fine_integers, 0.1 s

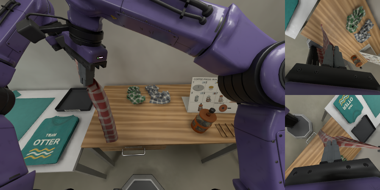R 377 178 1363, -1 38 -93, 56 77 31, 2. L 583 316 1329, 4 -22 -97, 53 -82 21, 6. Base. Head 0 45. Camera 131 1 1544, 71 0 -71, 0 -100 0
37708,17798,136271,-8635,-28411,-5505,238,58343,31649,132937,27995,8055,-285,648,0,0,0,12,7870

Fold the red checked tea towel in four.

36825,20673,136134,-9455,-27764,-6013,117,59378,30294,132812,28500,5252,-153,0,0,-1,2,30,7863
